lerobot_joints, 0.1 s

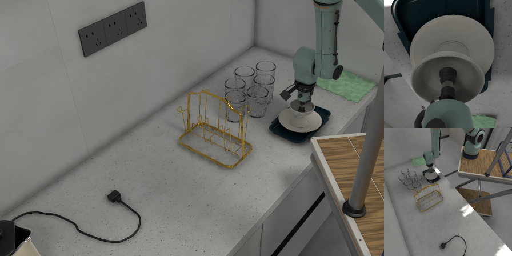R joints -43 50 -17 130 -97 -13 -6, 651 165 63, -1 0 -100, 71 71 0, 0. Camera -520 588 955, 78 -3 -62, -7 -100 -5
{"j1.pos": -43.4, "j2.pos": 49.6, "j3.pos": -16.9, "j4.pos": 130.4, "j5.pos": -96.7, "j6.pos": -13.2, "j7.pos": -5.9, "grip.pos": 0}

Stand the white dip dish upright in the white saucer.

{"j1.pos": -41.1, "j2.pos": 51.7, "j3.pos": -14.4, "j4.pos": 129.1, "j5.pos": -90.9, "j6.pos": -11.4, "j7.pos": -11.9, "grip.pos": 0}
